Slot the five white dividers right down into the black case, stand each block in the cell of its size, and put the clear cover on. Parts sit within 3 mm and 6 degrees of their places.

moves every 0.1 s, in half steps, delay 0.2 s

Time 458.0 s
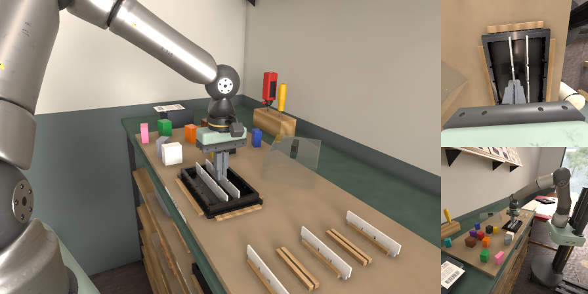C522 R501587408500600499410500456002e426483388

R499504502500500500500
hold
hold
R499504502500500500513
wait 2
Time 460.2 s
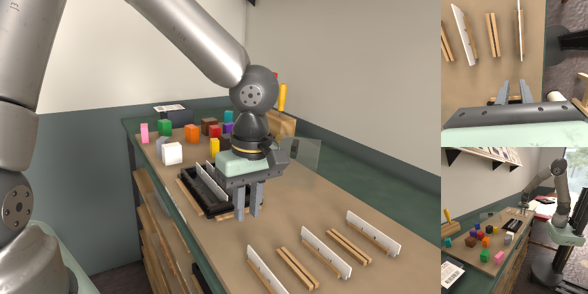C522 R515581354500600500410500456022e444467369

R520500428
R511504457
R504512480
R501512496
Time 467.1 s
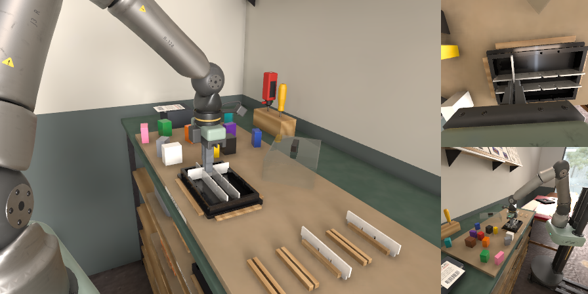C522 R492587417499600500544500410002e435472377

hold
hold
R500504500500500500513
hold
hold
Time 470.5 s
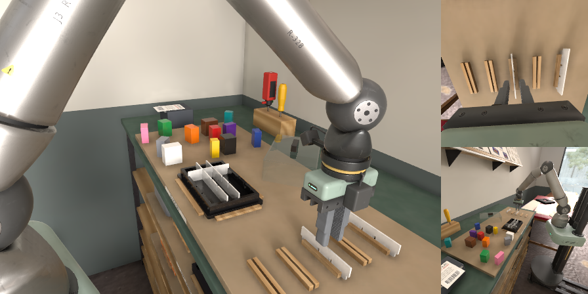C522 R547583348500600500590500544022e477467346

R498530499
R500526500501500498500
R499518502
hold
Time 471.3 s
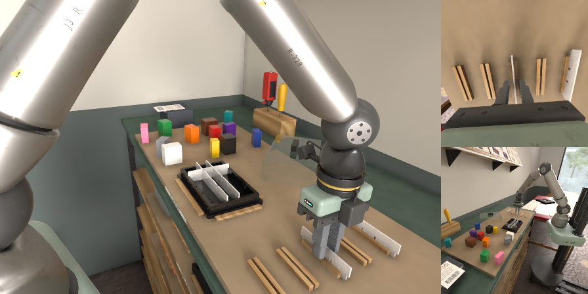C522 R547590348501600500590499544022e480469347

hold
hold
hold
R500490500
R500474500
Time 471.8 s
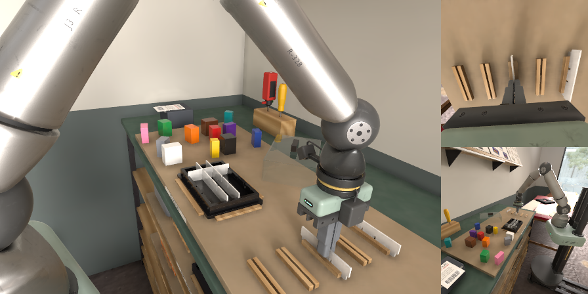C522 R547590348501600500590499544002e480469347

R495450506500506500500
R487434518500514500500e455474501
R466448540500532500500
R445474564499550502500
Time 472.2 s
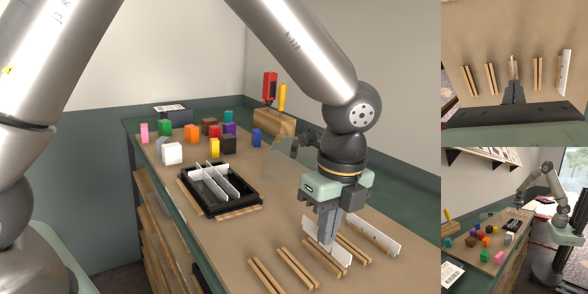C522 R546582349501600500591499541002e477467345

R431490581499564502500
R423498590500572500500
R419502594500576500500
R418500596502576501500e441500539
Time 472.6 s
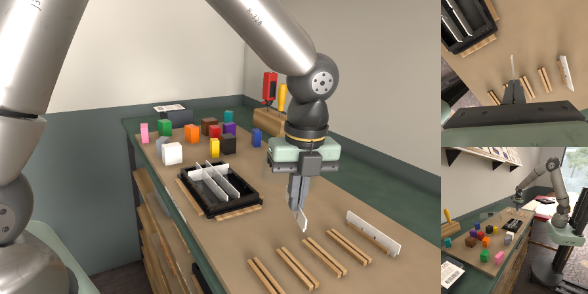C522 R533576364501600500600499501002e464462350

R419500594502576501500
R421500593500576500500
R422500591499574502500
R426502587502570501500
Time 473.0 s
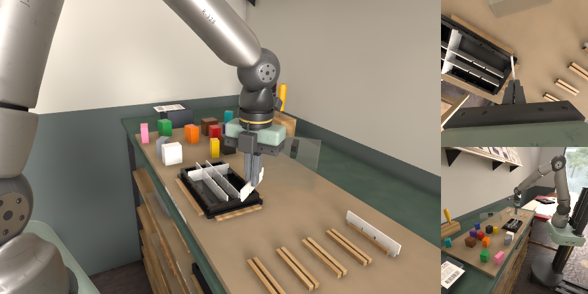C522 R515576385501600500584499445002e450462357

R442502568502556501500
R460504547502538501500
R479512524500522500500
R494516508500508500500e493510518
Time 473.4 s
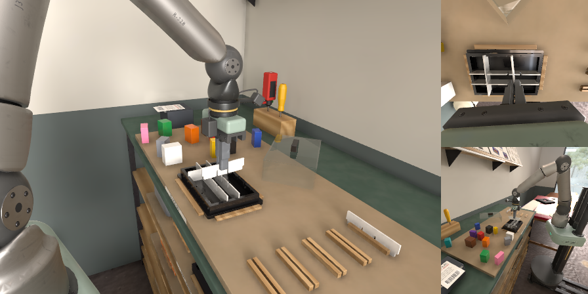C522 R501576402500600500550500413002e439464364

R499512502
hold
hold
hold
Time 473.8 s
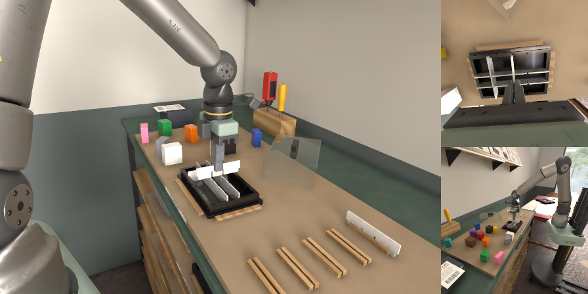C522 R499579405500600500544500410002e437466368

R500508500
R500516500
R500520500
R498520499
R498516499
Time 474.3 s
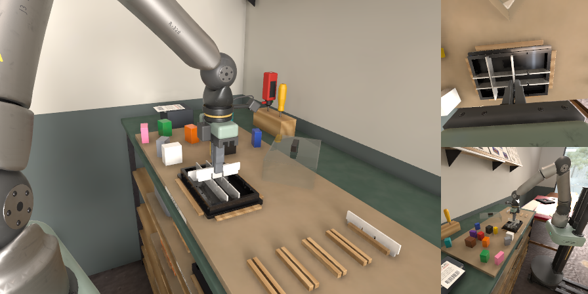C522 R499581405500600500544500410002e438467369

R500510500
hold
hold
hold
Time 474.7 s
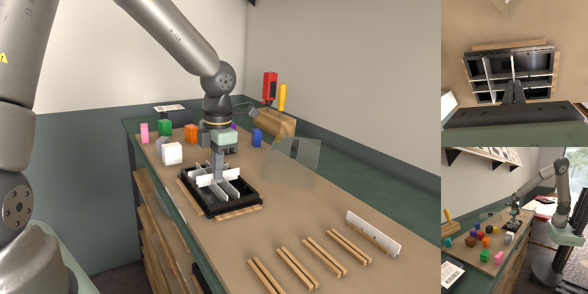C522 R499584404500600500544500410002e439467370

R500504500
R500508500
R500508500
R500506500
R500504500
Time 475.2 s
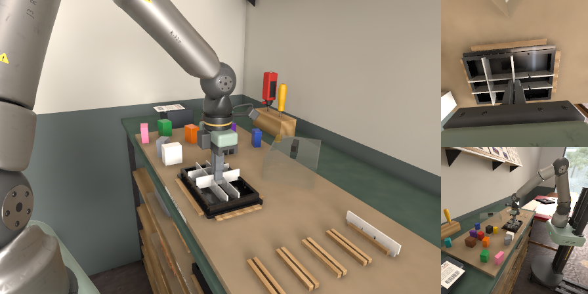C522 R499585404500600500544500410002e439468371

hold
hold
R500504500
R500510500
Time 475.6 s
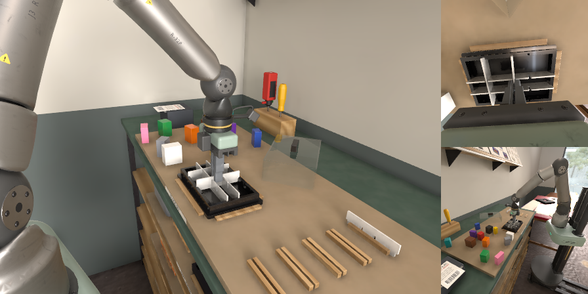C522 R499586404500600500544500410002e439468371

R500510500
R500506500
hold
hold
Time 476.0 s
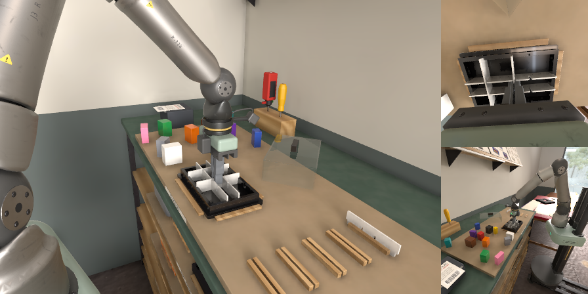C522 R499588404500600500544500410002e440469372

R500502500500500500513
hold
hold
hold
R500494500
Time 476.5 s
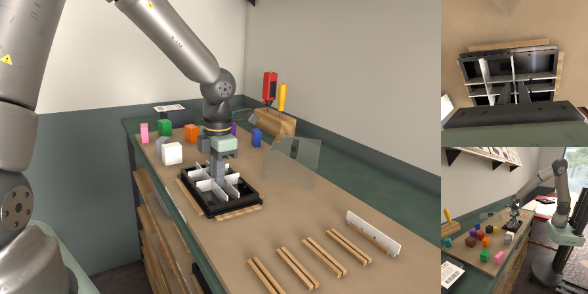C522 R499588404500600500544500410015e440469372

R500482500
R503472497500502500500
R507466495500504500500
R523472488500514500500
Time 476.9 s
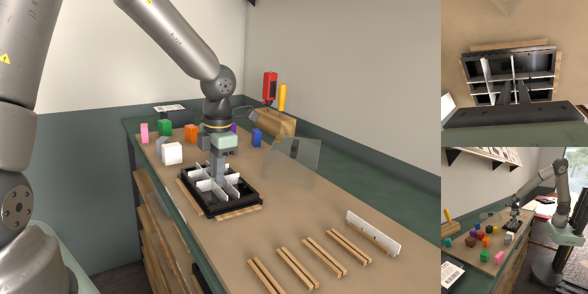C522 R499584404500600500543500410015e439467370

R548486475500528500500
R572498462500542500507
R588500452500554500500e539524525
R596500446500558500500e546530529
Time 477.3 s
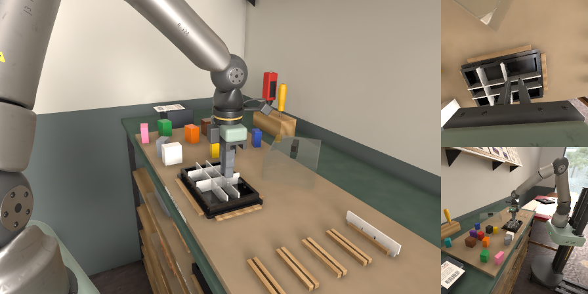C522 R509581399500600500524500403017e443468370

R599500445500560500500
R601500444500560500500
R601500444500560500500
R599502445500560500500
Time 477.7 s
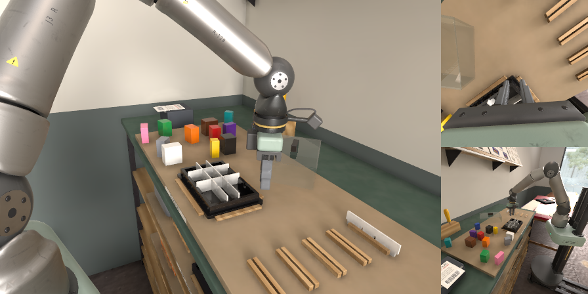C522 R528580388500600500483500401022e451473374

R599500445500560497500e569548514
R599500445500560497500e570550510
R599500445500560500500e578552501
R594502449500556500500e576550494
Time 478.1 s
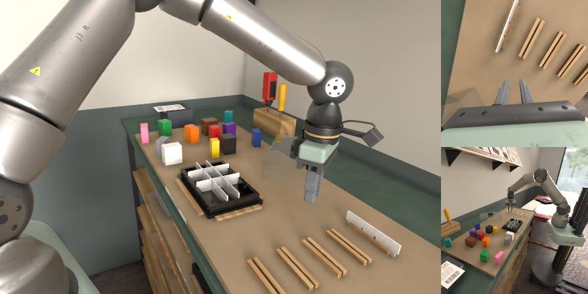C522 R553580374500600500436500423022e471485378

R582502454501550498500e566544488
R560500467501536498500
R535500480501520498500
R515504495501510498500
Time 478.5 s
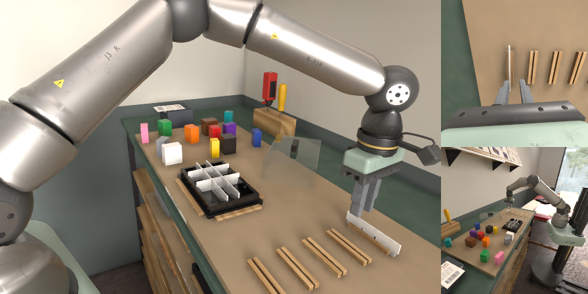C522 R571581364500600500412500452022e486495376

R504512498
R501512498
R500506500
hold
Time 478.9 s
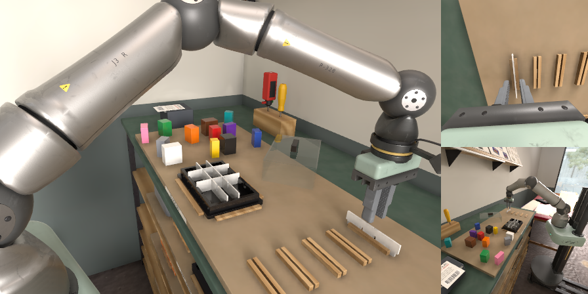C522 R573582363500600501410500456022e488496375

hold
hold
R499512502499500502500
R499526502
R499532502499500502500
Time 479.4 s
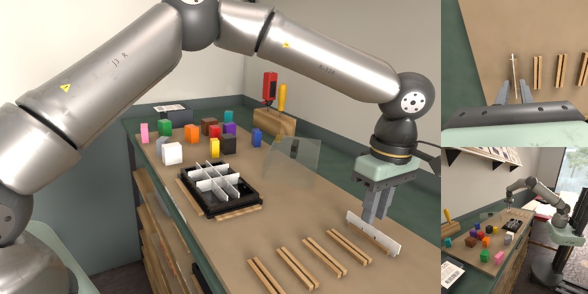C522 R573583363500600501410500456022e488497376

R498528499
R500518500
R500506500500500500478
R500502500
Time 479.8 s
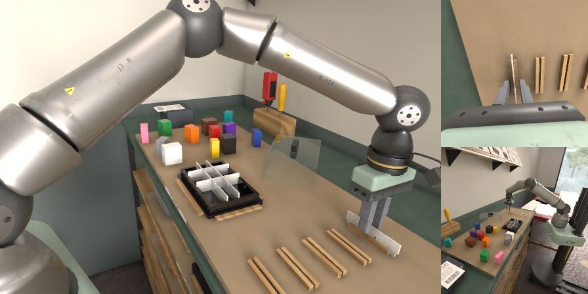C522 R573589363499600500410499456022e489500377

hold
R500502500
hold
hold
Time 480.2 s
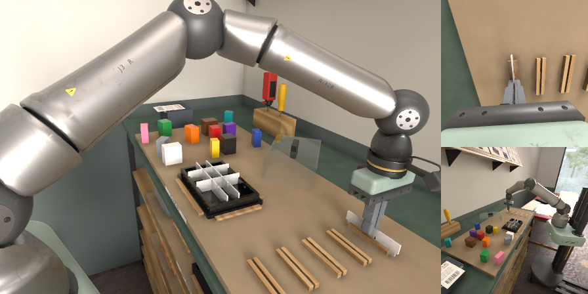C522 R573590363499600500410499456002e489500377

R500492500
R499478502500498500500
R495454503500496500500
R486436507500492500500e474468499
R463446516500476500500e456460505
R438468529500460500500
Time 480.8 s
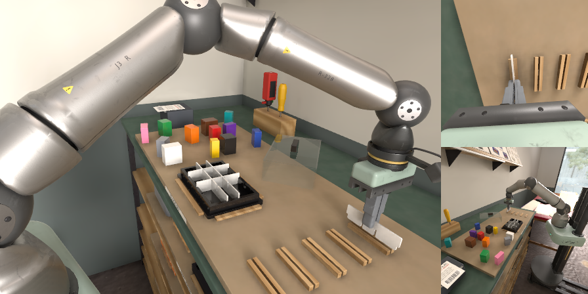C522 R572584364499600500411499455002e488497376

R417486539500448500500
R403496546499440502500
R397500549499436502500
R397500549500434500500e418450491
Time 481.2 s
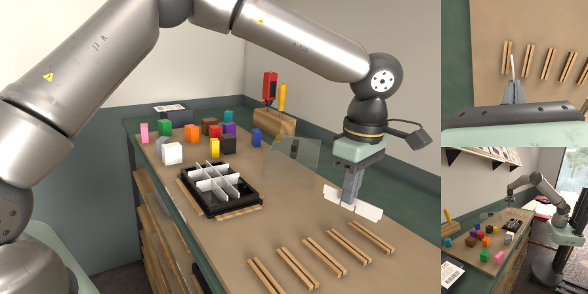C522 R560576370500600500427500432002e475486377

R397500549500434500500
R396500551499434502500
R397498549499434502500
R397498549502434501500
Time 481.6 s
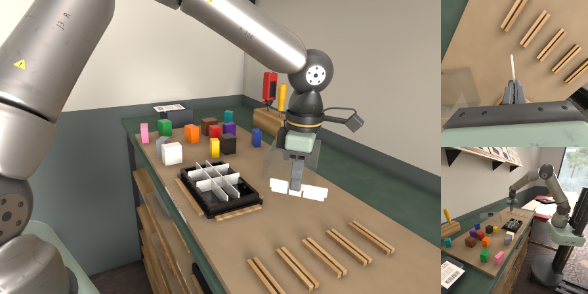C522 R537576381500600500470500405002e457474374

R400500546502438501500
R408500543500442500500e452476473
R430502532500456500500
R455506522499472502500
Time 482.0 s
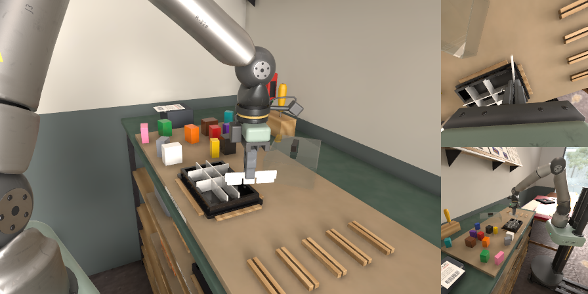C522 R514576392500600500520500402002e444465366

R478512510500486503500
R493516505502496501500
R500510500
R500502500500500500500
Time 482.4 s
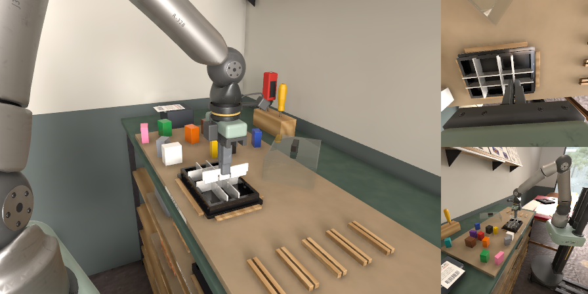C522 R502578397500600500544500410002e439464364

hold
hold
R498510499
R497518500
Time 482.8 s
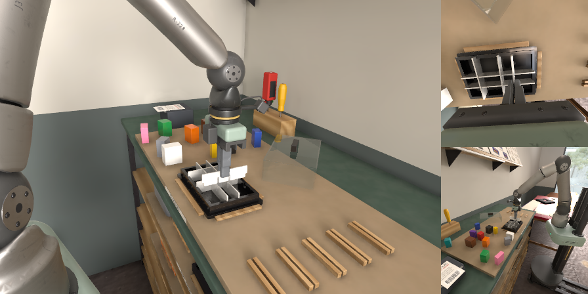C522 R502579397500600500544500410002e439464365

R499522502
R500520500
R501516498
R500510500500498500500
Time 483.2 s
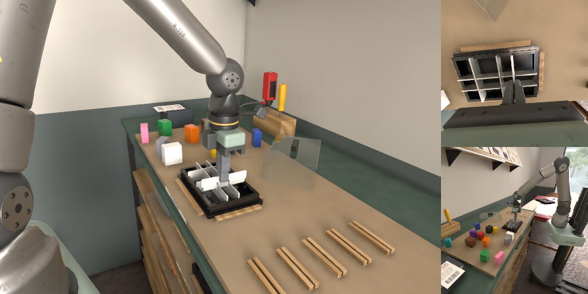C522 R502583397500600500544500410002e440465366

hold
hold
hold
R500504500
R500508500
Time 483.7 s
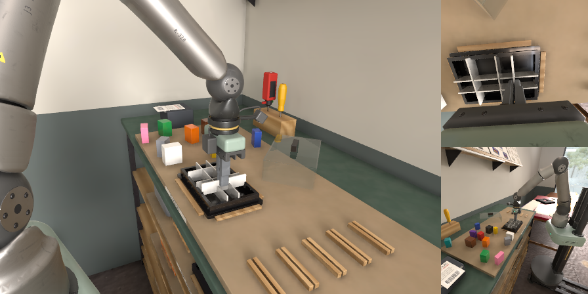C522 R502584397500600500544500410002e441466368

R500508500
R500506500
hold
hold
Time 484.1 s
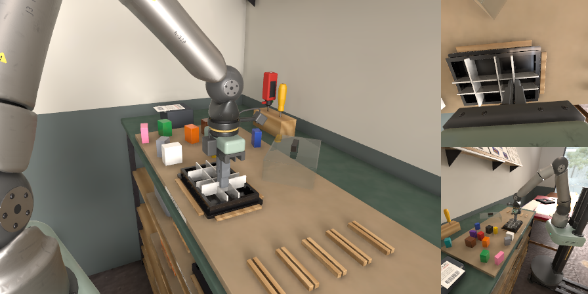C522 R502586397500600500544500410002e441466368

R500504497
hold
R501504496
hold
hold
